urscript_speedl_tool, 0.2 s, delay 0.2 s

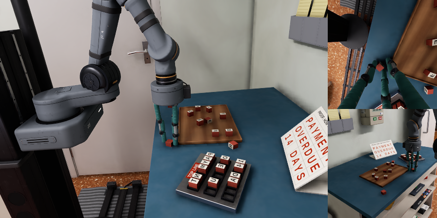R -12 402 682, -1 100 0, 52 0 86, 34. Base. Camera 424, -4 39 92, 100 9 0

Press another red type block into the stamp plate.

speedl(in_tool([0.000, 0.000, 0.000, 0.00, 0.00, 0.00]), a=5)
rq_move(255)
set_base([0.000, 0.000, 0.00])
